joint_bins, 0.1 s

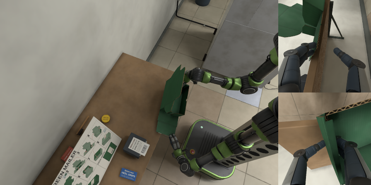R joints -20 -4 109 -34 -89 -72, 503 -118 837, 39 24 -89, -16 97 19, 2, tips 0 -4 140, 12 13 146, -12 17 146. L joints 53 -11 69 59 -77 -121, 389 249 746, 73 -67 12, 10 -7 -99, 48, tips 0 33 146, 12 -29 146, -12 -35 147. Torso joints 635. Base. Camera 411 656 2043, 23 -42 -88, -88 -47 -1

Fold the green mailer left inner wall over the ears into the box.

131 133 124 132 121 119 0 128 128 128 128 128 128 128 128 128 128 125 136 127 125 133 48 128 128 128 128 128 128 128 129 127 128 128 128 128
